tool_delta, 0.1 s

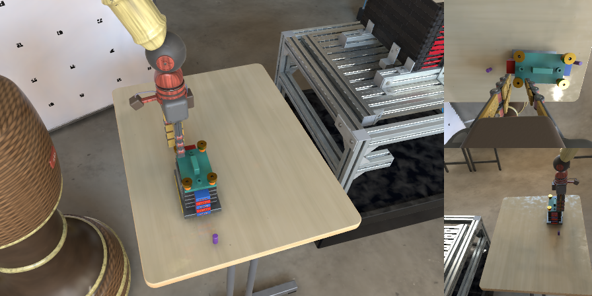R -107 696 639, 1 100 0, 34 0 -94, 33. Camera 1538, 1 74 67, 100 -1 0

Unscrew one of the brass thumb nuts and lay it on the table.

R500499501499500554500
